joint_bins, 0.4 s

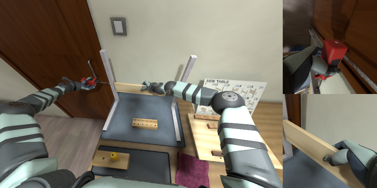R joints 97 18 68 79 20 14 -26, 639 55 192, 8 56 -82, 98 10 16, 9, tips 13 30 104, 19 53 107, 2 51 108, -10 49 103. L joints 103 56 33 56 -17 -30 107, 679 456 210, 89 -45 10, -10 3 99, 34, tips 14 -12 106, 22 -56 107, 3 -61 106, -11 -61 102. Torso joints 708. Base. Head 6 48. Camera 136 11 700, 66 6 -74, 10 -100 0

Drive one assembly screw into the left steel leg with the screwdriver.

128 128 128 128 128 128 128 0 128 128 128 128 128 128 128 128 128 128 128 128 129 128 128 129 128 129 128 60 128 128 128 128 128 128 128 128 128 128 128 128 128 128 128 128 128 128
